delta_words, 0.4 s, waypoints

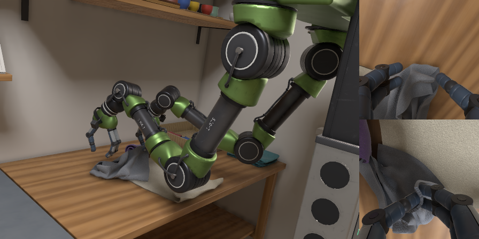R -82 425 1226, -4 100 3, 81 6 -59, 0, tips 0 -5 142, 12 6 144, -12 6 145. L -223 408 1085, -3 100 2, -94 -4 34, 49, tips 0 33 146, 12 -32 147, -12 -32 147. Base. Camera 533, 3 23 97, 99 -13 0

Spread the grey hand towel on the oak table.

R right 48 up 4 away 11 tipaway 2 cw 4 tipleft 2t500517491i500485493m500485493 L right 7 down 7 away 47 tipnear 1 cw 5 tipright 1 open 3t500501500i500499500m500498500 B500500500
